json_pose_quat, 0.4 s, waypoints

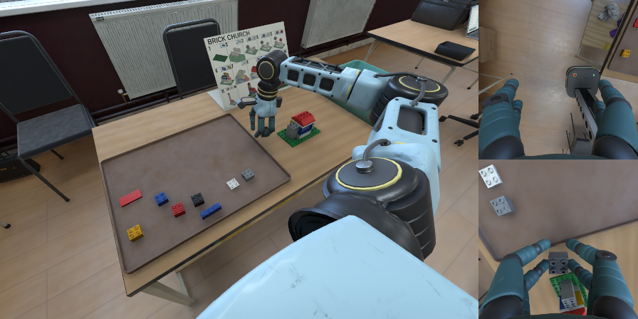R 429 -466 98, 4 6 -100, 87 -48 0, 22, tips 18 -19 131, 19 19 131, -19 21 132, -19 -21 132. L 397 338 315, 0 0 -100, 0 -100 0, 112, tips 19 66 131, 19 -66 131, -19 -66 131, -19 66 131. Head -44 50. Camera 108 -54 556, 46 -45 -77, -70 -72 0
{"right": {"position": [0.429, -0.466, 0.098], "rotation": [0.016, -0.861, -0.507, -0.033], "gripper": 0.022, "thumb": [0.018, -0.019, 0.131], "index": [0.019, 0.019, 0.131], "middle": [-0.019, 0.021, 0.132], "ring": [-0.019, -0.021, 0.132]}, "left": {"position": [0.397, 0.338, 0.315], "rotation": [0.000, 1.000, 0.000, -0.001], "gripper": 0.112, "thumb": [0.019, 0.066, 0.131], "index": [0.019, -0.066, 0.131], "middle": [-0.019, -0.066, 0.131], "ring": [-0.019, 0.066, 0.131]}, "head": [-0.769, 0.873]}

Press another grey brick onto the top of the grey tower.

{"right": {"position": [0.396, -0.556, 0.106], "rotation": [0.018, -0.772, -0.634, -0.027], "index": [0.019, 0.019, 0.132], "middle": [-0.019, 0.002, 0.125], "ring": [-0.019, -0.002, 0.125]}}
